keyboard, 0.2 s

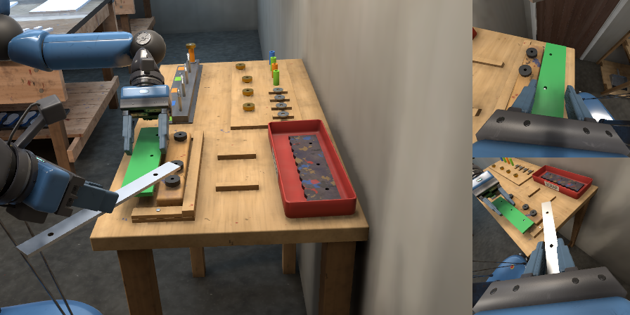R -202 358 553, 47 64 60, 78 0 -62, 25. L -194 430 839, 2 65 -76, -100 0 -2, 56. Base. Camera 492, -2 48 88, 100 4 0

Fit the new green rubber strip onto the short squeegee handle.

R> x25 L> f5 x3
